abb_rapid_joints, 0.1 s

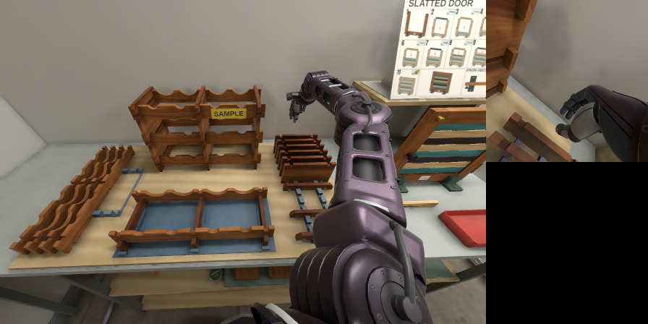R joints 112 71 -120 40 96 -53 8, 473 -670 989, 0 0 -100, 77 -64 0, 16, tips 13 25 104, 20 54 105, 5 54 105, -8 33 56, -18 33 50. Torso joints 623. Base. Head -42 42. Camera 113 -60 1350, 55 -49 -67, -66 -75 0
MoveAbsJ [112.1,71.4,-120.0,39.9,96.3,-52.9,7.9], vmax, fine, tool0;
g_MoveTo 15.7;
Set_thumb [12.6,25.4,104.2];
Set_index [19.8,53.8,105.2];
Set_middle [5.2,53.5,105.0];
Set_ring [-8.4,33.3,55.5];
Set_little [-18.0,32.7,50.0];
Set_torso [622.6];
Set_base [0.0,0.0,0.0];
Set_head [-41.6,42.1];

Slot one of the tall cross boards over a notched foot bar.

MoveAbsJ [109.5,75.8,-119.8,44.7,95.2,-48.9,9.3], vmax, fine, tool0;
g_MoveTo 15.5;
Set_thumb [12.5,25.3,104.2];
Set_index [20.2,53.7,104.7];
Set_middle [5.2,53.6,105.0];
Set_ring [-8.5,33.4,54.8];
Set_little [-17.8,32.7,50.0];
Set_base [0.0,-0.1,0.0];
